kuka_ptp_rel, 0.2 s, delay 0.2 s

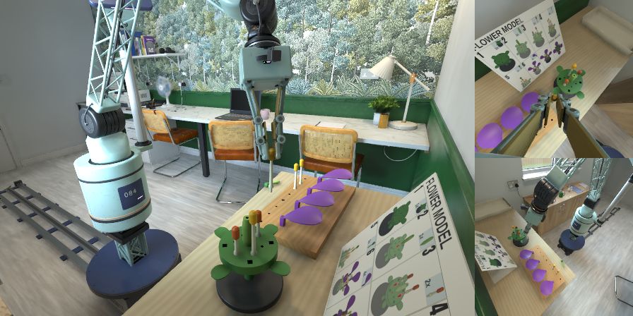R joints -4 29 95 -26 46 73, 883 -43 289, 25 -30 -92, -78 -62 -1, 14. Torso joints 31. Camera 1133 -546 493, -53 76 -37, 83 56 -4

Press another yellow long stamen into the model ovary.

PTP_REL {A1 2.66, A2 2.75, A3 -5.70, A4 1.03, A5 4.69, A6 3.49}
GRIP(0.0)
